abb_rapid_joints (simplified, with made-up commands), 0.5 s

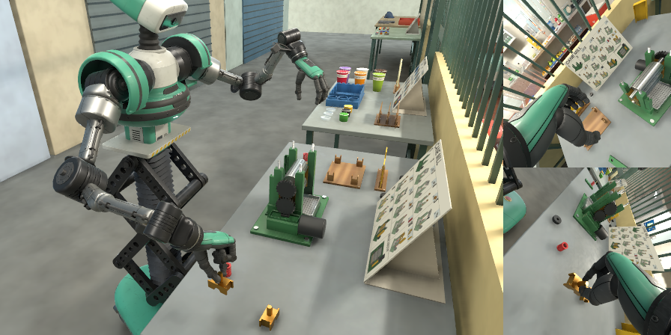R joints 17 52 6 74 87 -85 -98, 472 -466 109, 29 -4 -96, 21 98 2, 2, tips 15 34 124, 16 56 125, 6 45 63, -10 41 57, -21 41 51. L joints 50 42 -18 113 57 -99 16, 500 219 335, 0 -1 -100, -94 34 0, 62, tips 15 -8 124, 21 -85 126, 4 -86 125, -13 -86 121, -27 -88 109. Torso joints 316. Base. Camera 777 -1057 706, -32 84 -44, 93 36 -1
T_ROB_R: MoveAbsJ [17.4,51.5,5.8,74.1,87.2,-85.4,-98.4], v10, fine, tool0;
T_ROB_R: g_MoveTo 1.9;
T_ROB_R: Set_thumb [15.3,33.6,124.1];
T_ROB_R: Set_index [16.3,55.8,125.4];
T_ROB_R: Set_middle [6.4,45.0,63.0];
T_ROB_R: Set_ring [-10.3,41.3,56.8];
T_ROB_R: Set_little [-21.5,41.1,51.2];
T_ROB_L: MoveAbsJ [50.3,42.5,-18.4,112.8,56.6,-98.9,16.0], v10, fine, tool0;
T_ROB_L: g_MoveTo 62.3;
T_ROB_L: Set_thumb [15.0,-8.1,124.4];
T_ROB_L: Set_index [20.9,-85.1,125.7];
T_ROB_L: Set_middle [4.1,-85.7,125.0];
T_ROB_L: Set_ring [-12.6,-85.8,121.5];
T_ROB_L: Set_little [-27.2,-87.9,109.4];
Set_torso [315.9];
Set_base [0.0,0.0,0.0];

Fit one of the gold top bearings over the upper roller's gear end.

T_ROB_R: MoveAbsJ [21.7,47.9,1.1,89.6,86.1,-86.1,-82.1], v300, fine, tool0;
T_ROB_R: g_MoveTo 0.0;
T_ROB_R: Set_thumb [17.0,48.7,119.0];
T_ROB_R: Set_index [18.8,40.9,119.4];
T_ROB_R: Set_middle [6.4,45.0,62.8];
T_ROB_R: Set_ring [-10.2,42.2,55.9];
T_ROB_R: Set_little [-21.0,41.1,51.0];
T_ROB_L: MoveAbsJ [50.2,42.5,-18.3,112.8,56.6,-98.9,15.9], v10, fine, tool0;
T_ROB_L: g_MoveTo 62.0;
T_ROB_L: Set_thumb [15.2,-8.3,124.4];
T_ROB_L: Set_index [20.9,-84.9,125.7];
T_ROB_L: Set_middle [4.1,-85.6,125.0];
T_ROB_L: Set_ring [-12.6,-85.3,121.5];
T_ROB_L: Set_little [-27.6,-87.4,109.2];
